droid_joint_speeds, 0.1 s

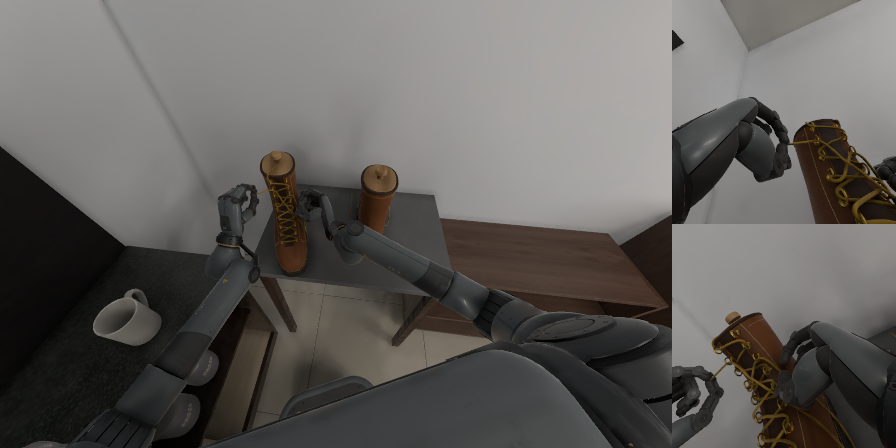R joints 15 34 -36 104 124 19 -12, 629 -39 149, 52 85 -8, 84 -50 23, 1, tips 17 34 107, 25 59 109, 6 44 75, -13 40 66. L joints 14 23 -35 87 34 42 6, 644 71 215, 79 -61 2, -10 -17 -98, 0, tips 17 -40 107, 24 -50 109, 6 -45 66, -13 -42 58. Torso joints 634. Base. Camera 125 -21 630, 62 -17 -76, -27 -96 0

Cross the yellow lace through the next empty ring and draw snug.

[0.03, -0.03, -0.01, -0.04, 0.00, 0.00, -0.01, 0.99, 0.000, 0.000, 0.000, 0.000, 0.000, 0.000, 0.000, 0.000, 0.000, 0.000, 0.000, 0.000, 0.00, 0.00, 0.00, 0.00, 0.00, 0.00, 0.00, 1.00, 0.000, 0.000, 0.000, 0.000, 0.000, 0.000, 0.000, 0.000, 0.000, 0.000, 0.000, 0.000, 0.000, 0.000, 0.000, 0.00]
